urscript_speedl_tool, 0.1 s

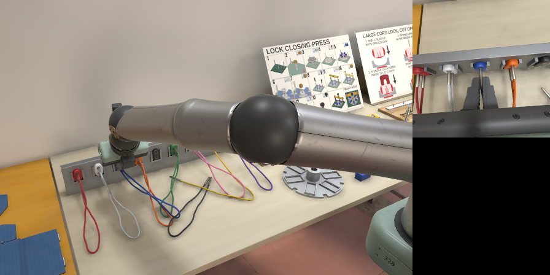R -228 524 783, -27 81 51, 89 0 46, 4. Camera 606, 0 49 87, 100 0 0

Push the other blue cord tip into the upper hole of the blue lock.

speedl(in_tool([0.031, 0.011, 0.021, 0.00, 0.00, 0.00]), a=5)
rq_move(255)
